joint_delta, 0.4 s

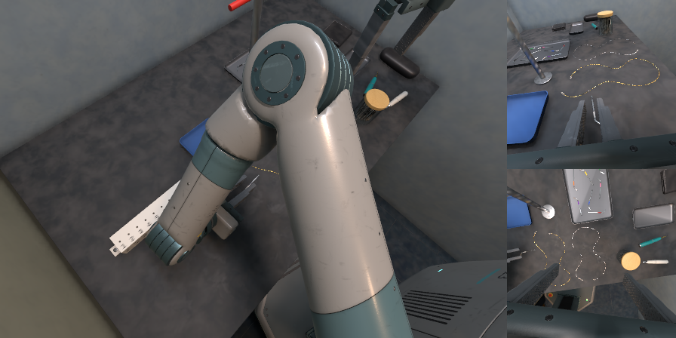R joints 118 33 -89 99 -64 103 -111, 551 -157 303, 0 0 -100, 0 -100 0, 128. L joints 114 -16 141 130 -79 -98 0, 498 162 42, 28 -78 -57, -94 -33 -1, 22. Torso joints 582. Camera 334 293 644, 30 -26 -92, -48 -87 9

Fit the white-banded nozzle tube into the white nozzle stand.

L489500514509531501502500
